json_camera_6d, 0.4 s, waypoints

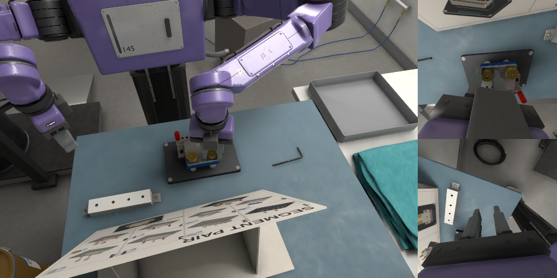R -333 3 613, 2 58 81, -65 -61 45, 30. L 9 34 664, 2 58 81, -100 -6 7, 26. Base. Camera 1537, -2 -58 -81
{"right": {"position": [-0.333, 0.003, 0.613], "rotation": [-0.762, 0.535, -0.366, -0.648, -0.614, 0.451], "gripper": 0.030}, "left": {"position": [0.009, 0.034, 0.664], "rotation": [-0.089, 0.813, -0.576, -0.996, -0.061, 0.068], "gripper": 0.026}, "base": [0.000, 0.000, 0.000]}

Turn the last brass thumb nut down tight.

{"right": {"position": [-0.333, 0.003, 0.613], "rotation": [-0.762, 0.535, -0.366, -0.648, -0.614, 0.451], "gripper": 0.030}, "left": {"position": [0.009, 0.034, 0.664], "rotation": [-0.926, 0.318, -0.201, -0.376, -0.750, 0.544], "gripper": 0.000}, "base": [0.000, 0.000, 0.000]}
